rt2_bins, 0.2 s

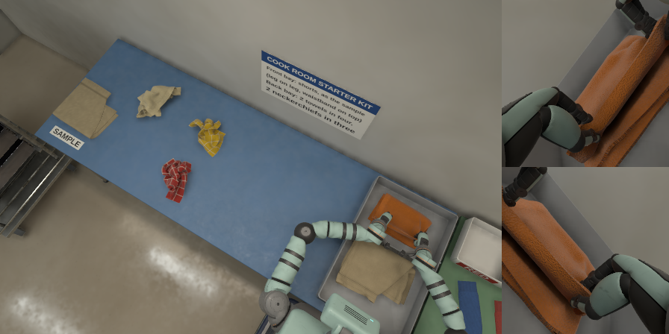R 717 -178 46, 21 0 -98, 97 10 21, 0, tips 14 27 104, 18 39 105, 4 34 104. L 716 -13 45, 21 0 -98, -96 16 -21, 0, tips 12 -25 104, 18 -38 104, 4 -36 104. Base. Camera 122 287 1707, 28 20 -94, 53 -85 -2

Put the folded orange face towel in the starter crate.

0 128 128 127 129 128 128 255 128 128 128 128 128 128 128 128 128 127 127 128 128 128 128 255 128 128 128 128 128 128 128 128 128 128 128 128
